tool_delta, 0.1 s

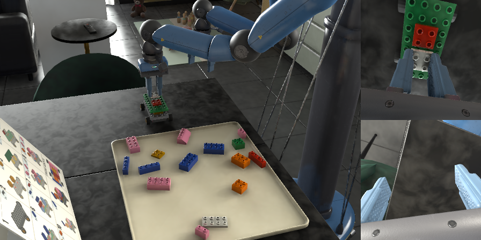R 75 703 1530, -1 100 0, 70 1 -71, 94. L -98 701 1299, 0 100 0, -96 0 -26, 24. Base. Camera 1542, -1 53 85, 100 1 0

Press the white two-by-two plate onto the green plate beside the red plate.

R500500500 L501500504500500500476 B500500500
